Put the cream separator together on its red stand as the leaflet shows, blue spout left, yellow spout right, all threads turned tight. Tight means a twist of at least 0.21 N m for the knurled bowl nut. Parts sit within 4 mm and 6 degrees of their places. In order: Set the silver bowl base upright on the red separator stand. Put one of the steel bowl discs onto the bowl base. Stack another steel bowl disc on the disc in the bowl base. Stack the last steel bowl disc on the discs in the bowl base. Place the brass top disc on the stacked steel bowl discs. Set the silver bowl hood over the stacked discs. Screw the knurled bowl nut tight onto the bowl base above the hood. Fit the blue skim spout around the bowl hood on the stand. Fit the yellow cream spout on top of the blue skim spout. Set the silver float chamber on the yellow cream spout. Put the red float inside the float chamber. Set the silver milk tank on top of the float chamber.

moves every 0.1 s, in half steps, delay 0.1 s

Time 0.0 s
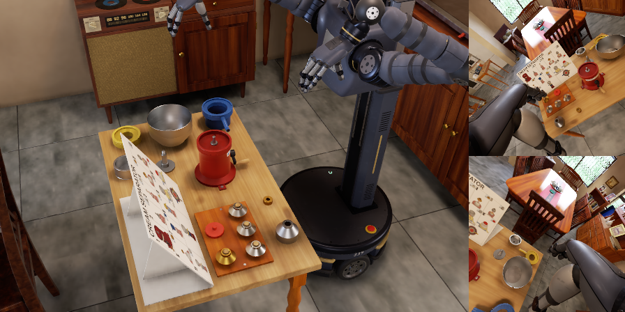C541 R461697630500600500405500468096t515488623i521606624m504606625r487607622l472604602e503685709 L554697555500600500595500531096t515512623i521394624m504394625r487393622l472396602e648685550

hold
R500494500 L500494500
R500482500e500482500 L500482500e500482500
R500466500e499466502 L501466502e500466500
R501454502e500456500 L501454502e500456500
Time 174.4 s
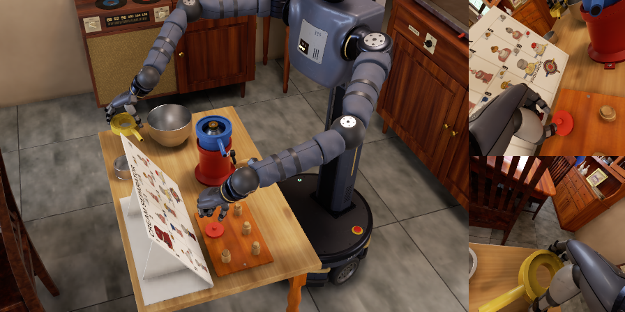C541 R398782622499600499402499519096t514489623i523601624m503604623r485596622l466610599e456705687 L479785512500600500590500457011t515471624i515435625m506456574r490460566l479461559e571722529

R526430488499446498500e502458554
R531432484499446498500e504462547
R536434481498446501500e505470543
R542440479498446501500
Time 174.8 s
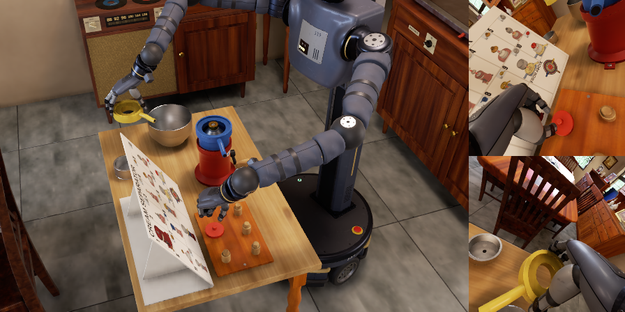C541 R404766619500600498403500477096t514489623i523601624m503604623r485596622l466610599e456697699 L479785512500600500590500457011t515471624i515435625m506456574r490460566l479461559e571722529

R545446478499446498500
R549450475499446498500
R554454471498446499500
R558462472499446498500
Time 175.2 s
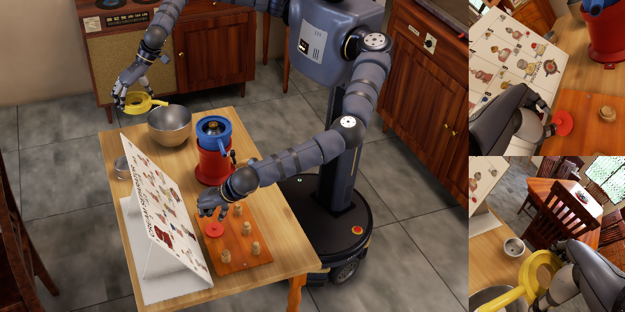C541 R414753614501600498421500439096t514489623i523601624m503604623r485596622l466610599e457692706 L479785512500600500590500457011t515471624i515435625m506456574r490460566l479461559e571722529

R560466469499446498500e502490499
R562472469499446498500
R563476466499446498500
R565482466499446498500
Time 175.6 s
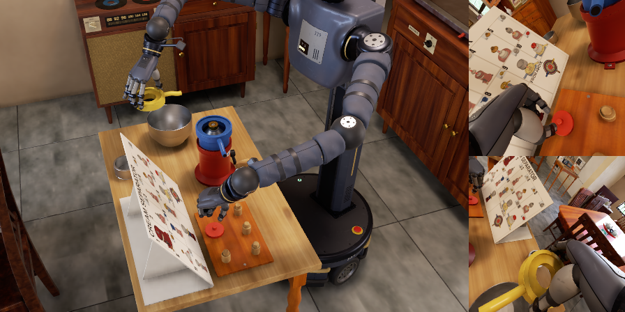C541 R427746607503600498452500412096t514489623i523601624m503604623r485596622l466610599e457691707 L479785512500600500590500457011t515471624i515435625m506456574r490460566l479461559e571722528

R565484466499446498500
R565488467499446498500
R567492467499446498500
R567496465499446498500e497510455
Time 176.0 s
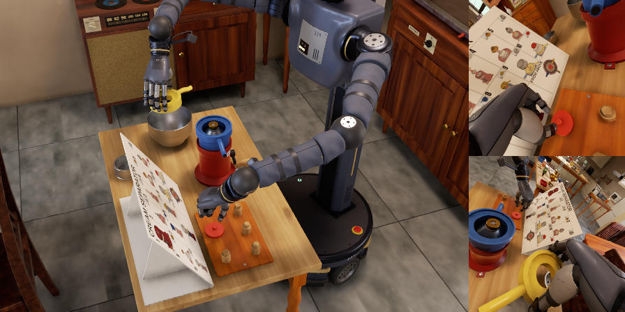C541 R442742600505600499492500400096t514489623i523601624m503604623r485596622l466610598e456694702 L479785512500600500590500457011t515471624i515435625m506456574r490460566l479461559e571722528

R567498465500446500500
R567500465500446500500
R567504465501446498500
R567506465501446498500
